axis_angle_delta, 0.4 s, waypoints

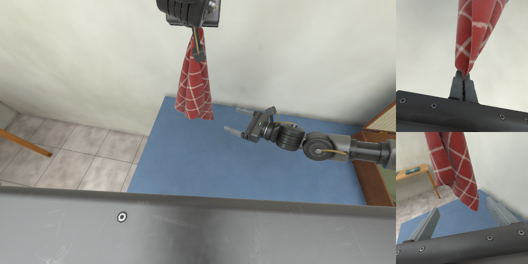R 488 -120 324, 49 83 -27, 86 -50 3, 93. L 589 30 631, 82 -3 -57, 4 100 0, 2. Base. Head 3 60. Camera 117 3 854, 50 3 -87, 5 -100 0

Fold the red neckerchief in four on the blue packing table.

right position: 0.2 1.6 -1.6; rotation: 0.67 -0.62 -0.41 10.4; gripper: 8.3
left position: -0.1 0.6 0.0; rotation: 0.00 0.01 1.00 6.2; gripper: 0.0
base: 0.0 0.0 0.0
